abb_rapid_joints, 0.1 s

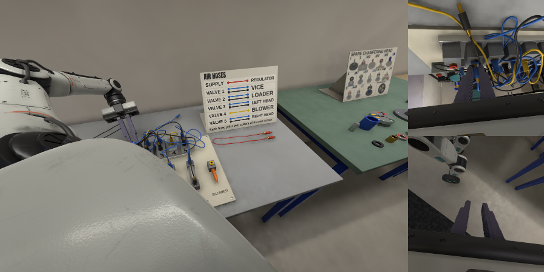R joints 104 106 -86 109 113 -105 99, 270 -462 195, 0 34 -94, 100 0 0, 27. L joints 34 96 -70 61 145 -108 -148, 190 532 92, -20 -79 -58, 97 -25 1, 13. Torso joints 338. Base. Head 45 45. Camera 127 56 510, 50 50 -71, 71 -71 0
T_ROB_R: MoveAbsJ [103.6,106.4,-85.8,109.3,112.7,-105.3,98.8], vmax, fine, tool0;
T_ROB_R: g_MoveTo 26.7;
T_ROB_L: MoveAbsJ [33.7,95.9,-70.4,61.3,144.6,-107.6,-147.7], vmax, fine, tool0;
T_ROB_L: g_MoveTo 13.0;
Set_torso [338.0];
Set_base [0.0,0.0,0.0];
Set_head [45.0,45.1];

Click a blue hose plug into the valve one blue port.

T_ROB_R: MoveAbsJ [103.6,106.4,-85.8,109.4,112.7,-105.3,99.0], vmax, fine, tool0;
T_ROB_L: MoveAbsJ [34.0,95.3,-69.8,59.6,143.4,-107.9,-147.8], vmax, fine, tool0;
T_ROB_L: g_MoveTo 0.0;
Set_base [0.1,0.1,0.0];
